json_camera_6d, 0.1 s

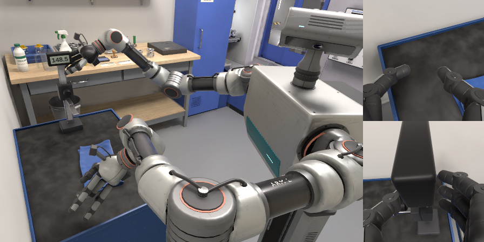R -482 -217 1037, -76 62 -20, -56 -46 69, 43, tips 0 -32 145, 23 28 147, 0 29 147, -23 29 147. L -286 190 719, -83 53 17, -16 -52 84, 37, tips 0 28 145, 23 -103 129, 0 -26 146, -23 -103 129. Base. Camera 1624, 7 -86 -51
{"right": {"position": [-0.482, -0.217, 1.037], "rotation": [-0.336, -0.632, -0.698, -0.559, -0.463, 0.688], "gripper": 0.043, "thumb": [0.000, -0.032, 0.145], "index": [0.023, 0.028, 0.147], "middle": [0.000, 0.029, 0.147], "ring": [-0.023, 0.029, 0.147]}, "left": {"position": [-0.286, 0.190, 0.719], "rotation": [-0.527, -0.676, -0.515, -0.159, -0.517, 0.841], "gripper": 0.037, "thumb": [0.000, 0.028, 0.145], "index": [0.023, -0.103, 0.129], "middle": [0.000, -0.026, 0.146], "ring": [-0.023, -0.103, 0.129]}, "base": [0.000, 0.000, 0.000]}

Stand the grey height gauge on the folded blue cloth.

{"right": {"position": [-0.491, -0.214, 1.031], "rotation": [-0.335, -0.633, -0.698, -0.556, -0.465, 0.689], "gripper": 0.032, "thumb": [0.000, -0.026, 0.145], "index": [0.023, 0.023, 0.147], "middle": [0.000, 0.023, 0.147], "ring": [-0.023, 0.024, 0.147]}, "left": {"position": [-0.286, 0.190, 0.719], "rotation": [-0.527, -0.676, -0.515, -0.158, -0.517, 0.841], "gripper": 0.037, "thumb": [0.000, 0.028, 0.145], "index": [0.023, -0.102, 0.129], "middle": [0.000, -0.026, 0.146], "ring": [-0.023, -0.103, 0.129]}, "base": [0.000, 0.000, 0.000]}
